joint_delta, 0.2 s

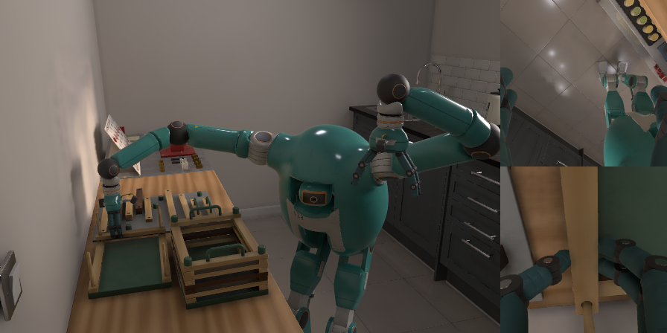R joints 97 93 -92 67 113 -73 -55, 504 -578 858, 3 6 -100, 69 72 6, 19, tips 0 -18 145, 12 18 147, -12 18 146. L joints 140 92 -77 103 -58 115 -41, 399 313 1169, 0 0 -100, 0 -100 0, 126, tips 0 75 145, 12 -74 147, -12 -74 147. Torso joints 410. Base. Camera 1425 591 1552, -80 -52 -31, -54 84 -2

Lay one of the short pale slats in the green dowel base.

R497493489496506513497485t500528486i500474488m500476489 L499500499500499499499500 B500500500
